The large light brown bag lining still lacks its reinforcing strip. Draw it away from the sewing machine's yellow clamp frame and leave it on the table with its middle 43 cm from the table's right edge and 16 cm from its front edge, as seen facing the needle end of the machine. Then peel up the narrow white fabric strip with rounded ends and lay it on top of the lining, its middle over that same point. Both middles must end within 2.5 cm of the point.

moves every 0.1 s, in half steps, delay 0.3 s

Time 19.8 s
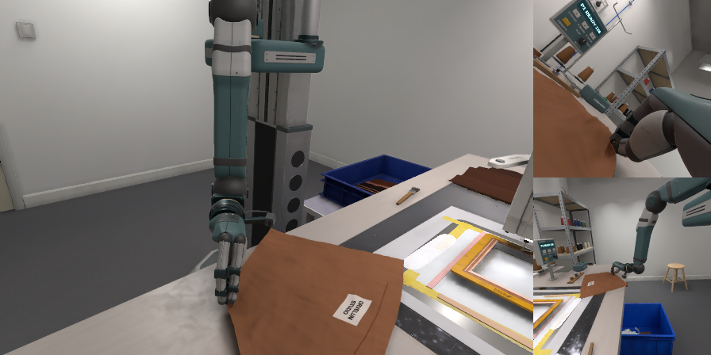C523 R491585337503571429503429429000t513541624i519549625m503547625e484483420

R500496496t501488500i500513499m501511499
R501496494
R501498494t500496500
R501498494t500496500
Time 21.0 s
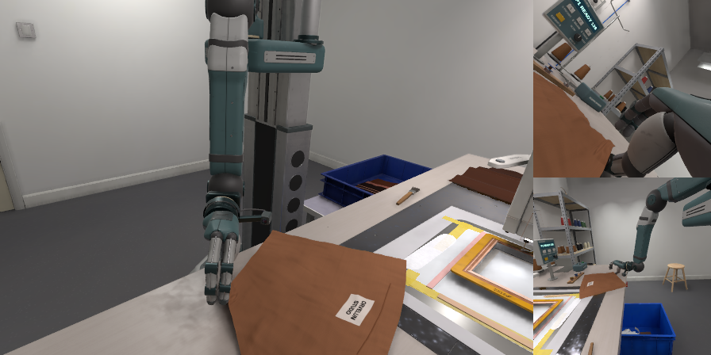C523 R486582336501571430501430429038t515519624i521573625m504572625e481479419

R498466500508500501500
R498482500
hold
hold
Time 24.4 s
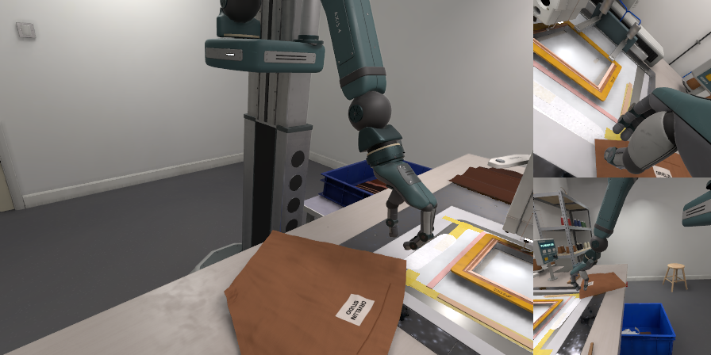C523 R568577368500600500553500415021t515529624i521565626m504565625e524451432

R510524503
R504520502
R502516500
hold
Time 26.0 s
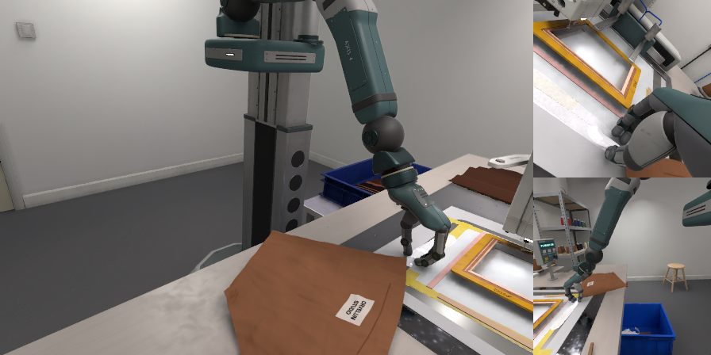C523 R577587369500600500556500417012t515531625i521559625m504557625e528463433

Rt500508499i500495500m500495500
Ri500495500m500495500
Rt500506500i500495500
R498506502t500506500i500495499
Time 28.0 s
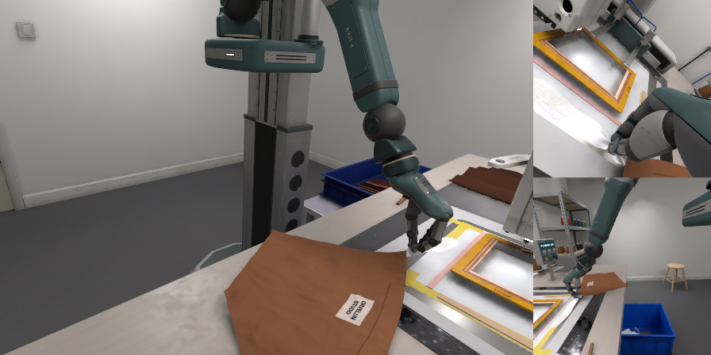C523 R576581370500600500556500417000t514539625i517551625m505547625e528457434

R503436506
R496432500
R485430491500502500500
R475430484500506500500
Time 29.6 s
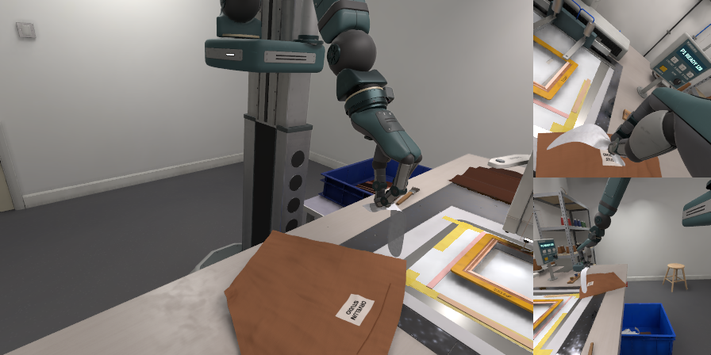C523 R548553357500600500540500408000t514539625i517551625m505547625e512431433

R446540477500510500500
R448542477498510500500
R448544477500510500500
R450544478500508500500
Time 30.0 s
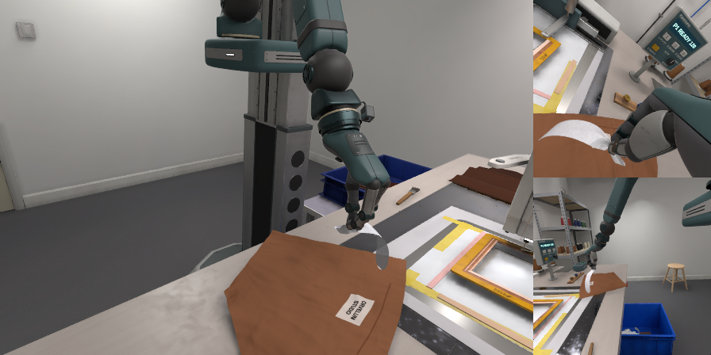C523 R537561351500600501532501405000t514539625i517551625m505547625e507437428

R450544478500508500500
R452542478498508500500
R452540480498508500500
R454538480500508500500
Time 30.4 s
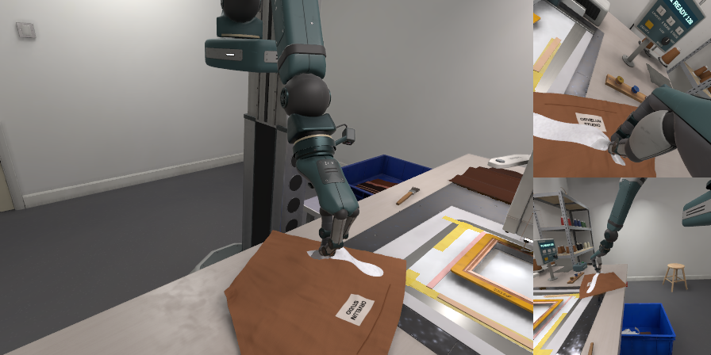C523 R526571346500600501525501403000t514539625i517551625m505547625e501448423

R458534480500508500500
R459532482500508500500
R461530483498508500500
R463528485498506500500
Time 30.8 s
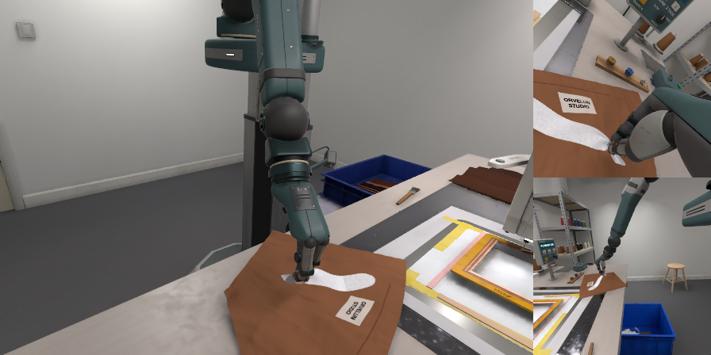C523 R517579342500600501520501402000t514539625i517551625m505547625e498454421

R467522487500506500500
R475516490
R486510495
hold
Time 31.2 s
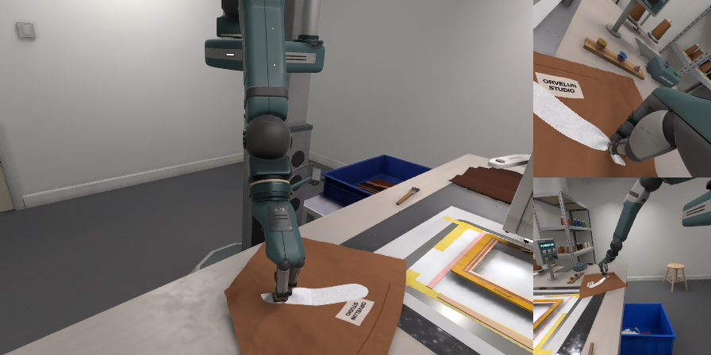C523 R509585338500600500514500401000t513539625i517551625m505547625e493463419

hold
R498498500
hold
hold
hold
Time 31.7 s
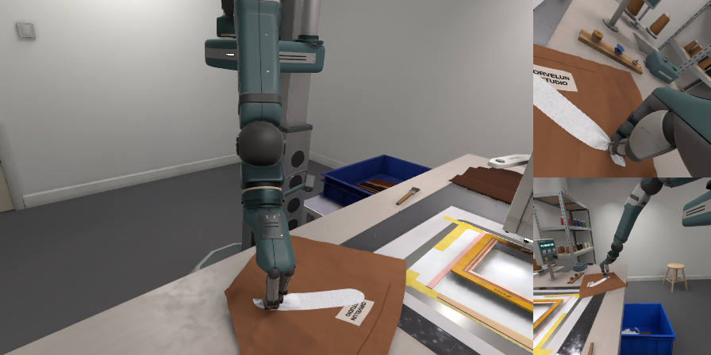C523 R507587337500600500514500401000t513539625i517551625m505547625e492464419

R500498500t503514495i503491497m499499499
R500496500t502495499i503506500m499517502
Rt501477500i503527501m499526501
R500496500500500500500t501473500i501531499m500528500
R498494500t500476500i501524499m500517499
R498484502t500489499i500511499m500512499
R500470502
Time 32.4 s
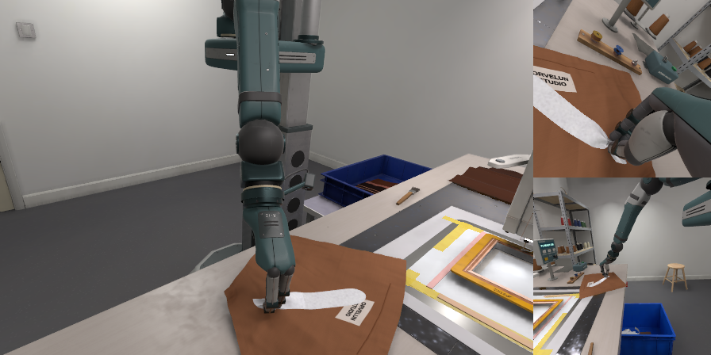C523 R507586337500600500514500401010t515534624i520557626m504560627e492464419

R500454504i500501500
R499440508
R496424520
R495414530
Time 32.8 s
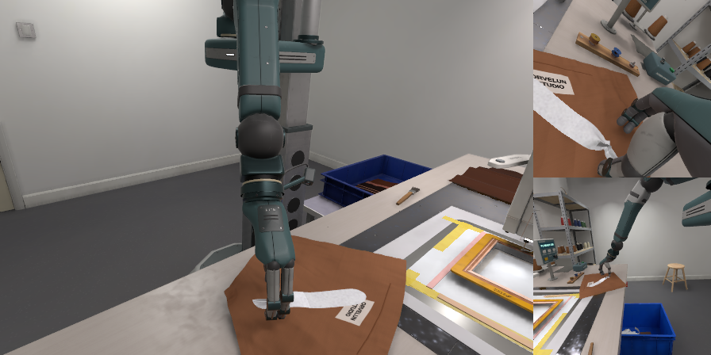C523 R507583337500600500514500401054t515512624i521582625m504581626e492461419

R495412536
R495418536
R496436528
R496458518
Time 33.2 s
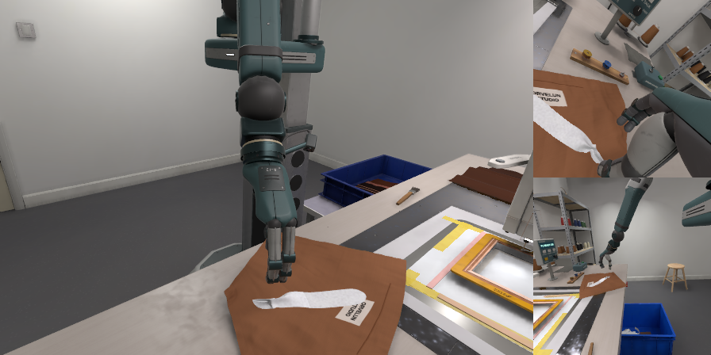C523 R506568341500600500514500401055t515512624i521582625m504582625e491445422

R497480508
hold
hold
hold
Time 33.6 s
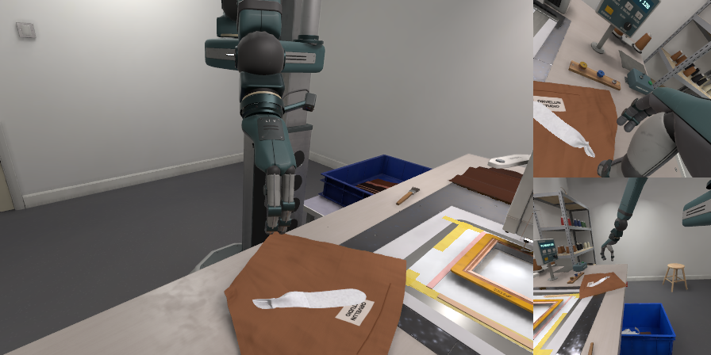C523 R506554347500600500514500401055t515512624i521582625m504582625e491431427

hold
hold
hold
hold
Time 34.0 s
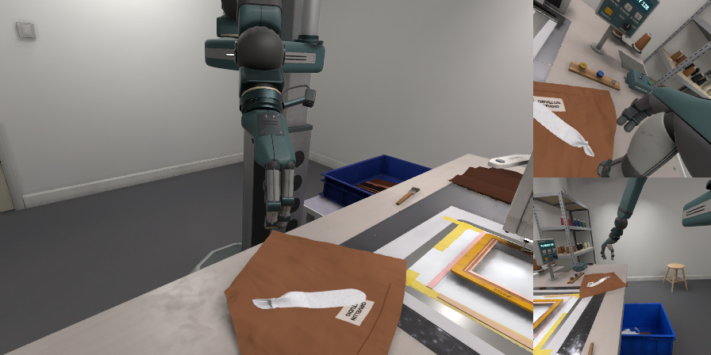C523 R505553347500600500514500401055t515512624i521582625m504582625e491430428

hold
hold
hold
hold
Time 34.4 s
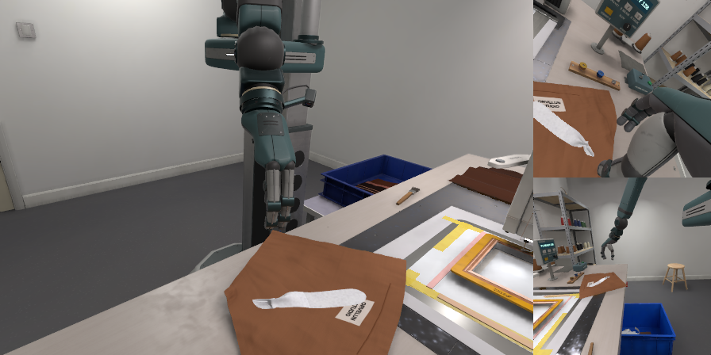C523 R505553347500600500514500401055t515512624i521582625m504582625e491430428

done
